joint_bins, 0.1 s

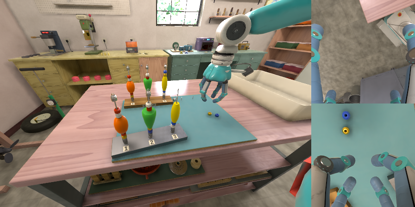R joints 39 87 -59 120 80 -71 -45, 341 -412 129, -1 0 -100, 2 100 0, 35, tips 0 -24 124, 24 0 124, 0 24 124, -24 0 123. L joints 88 60 -59 91 -79 107 -37, 476 258 404, 0 0 -100, 0 -100 0, 126, tips 0 73 123, 73 0 123, 0 -73 123, -73 0 123. Torso joints 588. Base. Head -32 34. Camera 151 -46 340, 70 -43 -57, -52 -85 0

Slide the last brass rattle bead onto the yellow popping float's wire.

122 126 125 119 124 137 121 71 128 128 128 128 128 128 128 128 128 128 128 128 128 128 128 128 128 128 128 255 128 128 128 128 128 128 128 128 128 128 128 128 128 128 128 128 128 128
